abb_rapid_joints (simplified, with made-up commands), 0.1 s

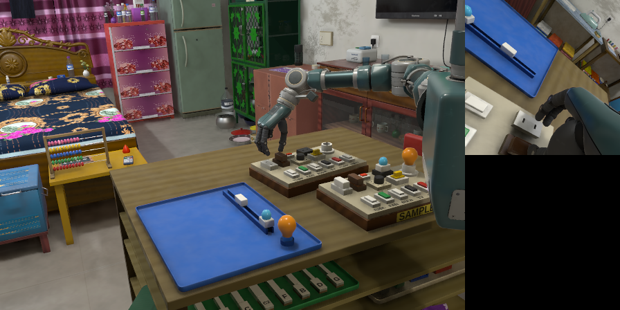R joints 76 84 -80 77 120 -64 -59, 495 -486 96, 0 0 -100, 73 69 0, 34, tips 15 22 124, 24 71 125, 7 71 125, -10 40 64, -21 40 57. Torso joints 597. Base. Camera 190 749 528, 32 -89 -33, -95 -32 -6
MoveAbsJ [75.8,84.2,-79.8,76.7,120.4,-63.9,-59.4], v10, fine, tool0;
g_MoveTo 34.4;
Set_thumb [14.8,21.9,124.5];
Set_index [24.0,71.4,125.4];
Set_middle [6.6,71.3,125.4];
Set_ring [-9.8,40.1,63.7];
Set_little [-21.2,39.5,57.4];
Set_torso [596.9];
Set_base [0.0,0.0,0.0];

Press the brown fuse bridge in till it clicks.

MoveAbsJ [74.8,83.5,-81.2,76.2,121.3,-61.8,-60.6], v80, fine, tool0;
g_MoveTo 34.8;
Set_thumb [15.0,21.8,124.5];
Set_index [23.9,71.3,125.6];
Set_middle [6.6,71.0,124.8];
Set_ring [-9.8,40.1,65.0];
Set_little [-21.2,39.3,59.0];
